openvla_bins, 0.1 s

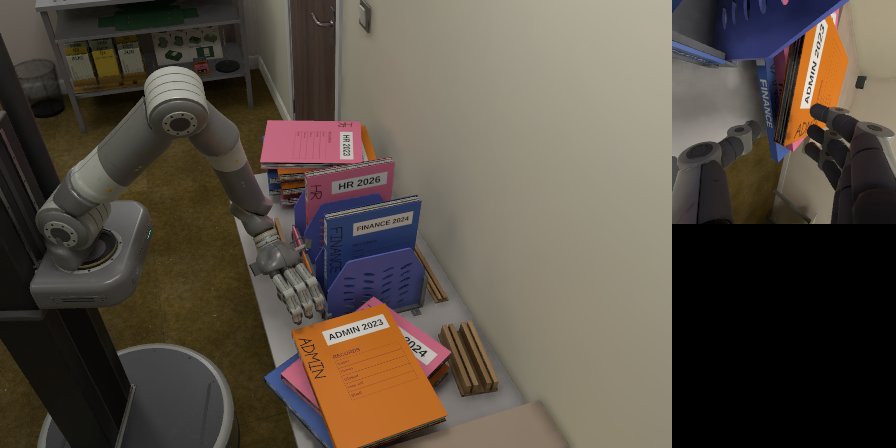R -83 206 1328, 44 90 -5, 34 -22 -91, 63, tips 0 -44 176, 30 42 178, 0 42 178, -30 43 178. Base. Camera 1181, 1 -74 -67

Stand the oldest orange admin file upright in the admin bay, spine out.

128 128 119 138 134 135 119 128 130 128 128 125 128 128 126 128 128 126 128 128 128 128
